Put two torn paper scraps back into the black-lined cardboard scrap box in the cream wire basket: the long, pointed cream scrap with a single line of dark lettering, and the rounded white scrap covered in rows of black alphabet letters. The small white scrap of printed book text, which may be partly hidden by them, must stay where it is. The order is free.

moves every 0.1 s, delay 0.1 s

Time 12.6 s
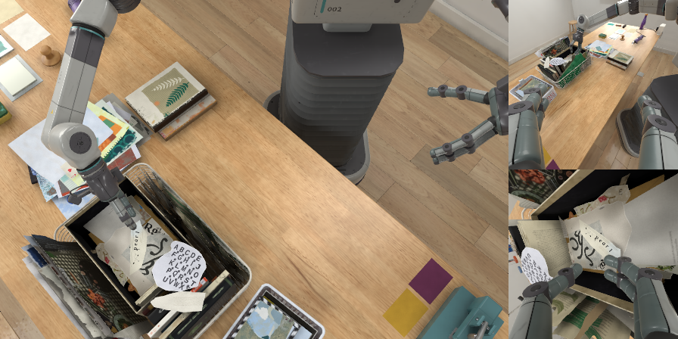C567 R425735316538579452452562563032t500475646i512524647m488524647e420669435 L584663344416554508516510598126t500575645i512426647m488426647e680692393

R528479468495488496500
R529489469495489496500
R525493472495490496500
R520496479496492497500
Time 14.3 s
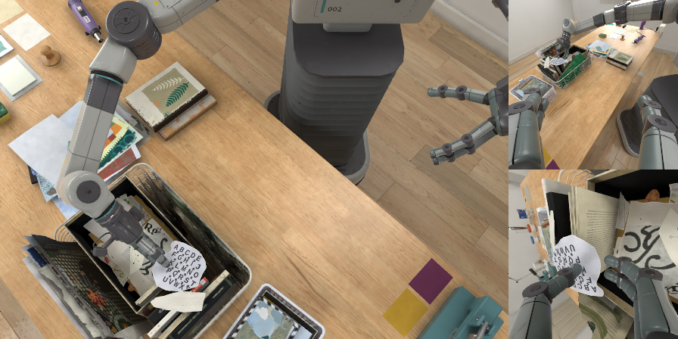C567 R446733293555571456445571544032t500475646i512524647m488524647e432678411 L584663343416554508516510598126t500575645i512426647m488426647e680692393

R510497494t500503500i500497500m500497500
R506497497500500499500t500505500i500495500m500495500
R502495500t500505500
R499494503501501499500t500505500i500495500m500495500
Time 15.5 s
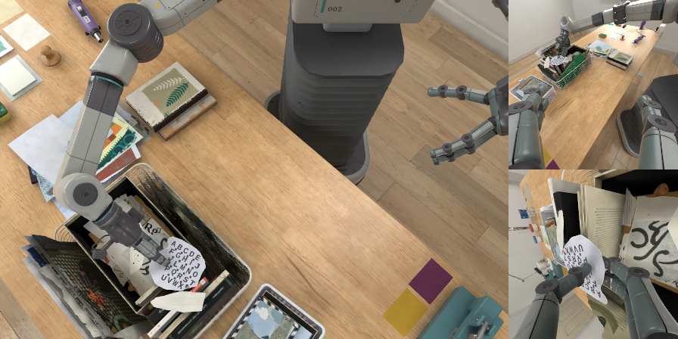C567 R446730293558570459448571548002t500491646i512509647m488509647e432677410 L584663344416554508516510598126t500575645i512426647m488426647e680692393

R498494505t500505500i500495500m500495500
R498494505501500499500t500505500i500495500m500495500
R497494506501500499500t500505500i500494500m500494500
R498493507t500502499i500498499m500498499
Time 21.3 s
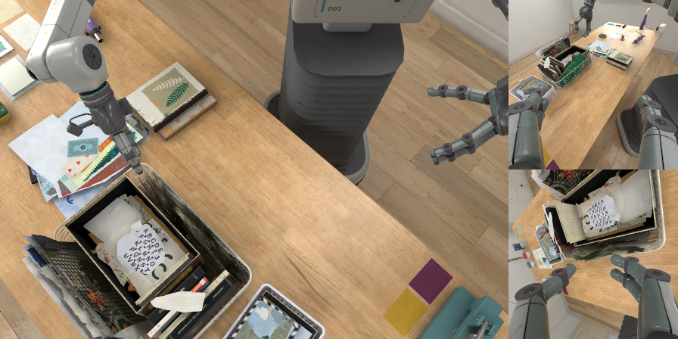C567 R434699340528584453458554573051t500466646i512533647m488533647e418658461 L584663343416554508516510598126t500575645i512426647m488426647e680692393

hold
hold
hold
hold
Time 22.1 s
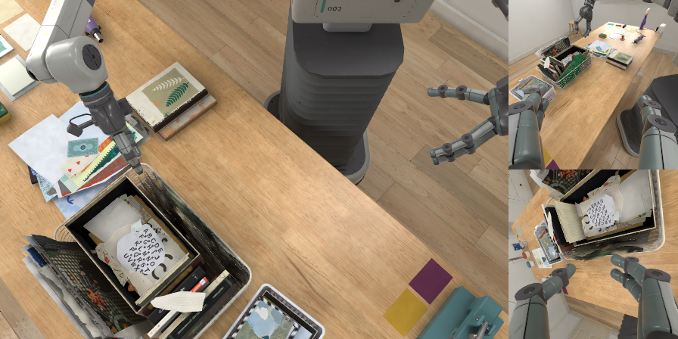C567 R434699340528584454458554573051t500466646i512533647m488533647e418658461 L584663343416554508516510598126t500575645i512426647m488426647e680692393

done
